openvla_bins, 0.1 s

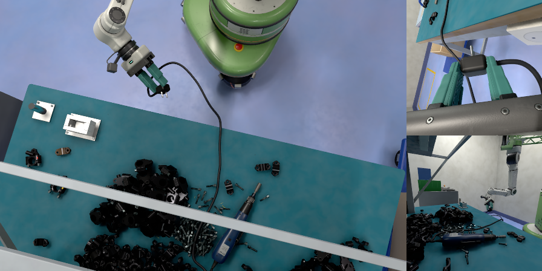R -143 -162 1037, 63 71 31, -69 33 65, 37. Camera 1768, -2 -15 -99

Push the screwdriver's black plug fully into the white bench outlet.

126 129 134 129 141 133 69
